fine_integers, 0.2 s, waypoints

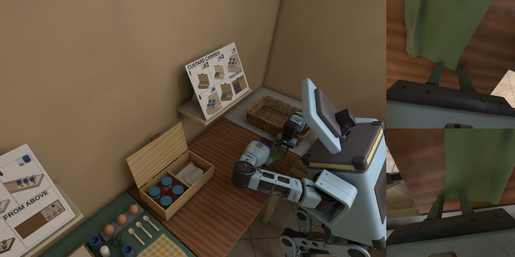R 383 -138 23, 1 -1 -100, 100 8 1, 35. L 423 91 18, 4 -1 -100, -100 -1 -4, 36. Base. Camera 84 1054 1141, 51 -57 -65, -75 -67 0
38302,-13814,2281,21169,23028,10,3471,42303,9083,1782,-22139,22029,-510,3644,0,0,0

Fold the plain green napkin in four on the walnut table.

38297,-13956,2281,21209,23059,-6,3471,42346,8941,1804,-22133,22018,-484,3644,-4,2,-4
